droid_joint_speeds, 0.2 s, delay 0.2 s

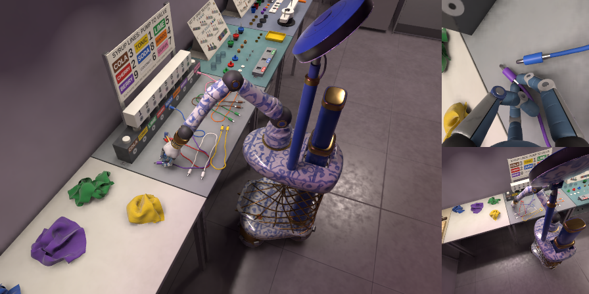R joints -23 41 20 99 -66 20 -111, 567 352 869, 49 23 -84, -76 -36 -54, 17, tips 0 27 101, 9 5 147, -10 5 146. Torso joints 497. Base. Camera -143 1226 2169, 27 -62 -74, -92 -39 -1

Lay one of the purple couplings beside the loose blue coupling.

[0.00, 0.00, 0.00, 0.00, 0.00, 0.00, 0.00, 0.80, 0.000, 0.000, -0.005, 0.076, 0.033, 0.015, -0.076, 0.026, 0.015, 0.000, 0.000, 0.000, 0.00]
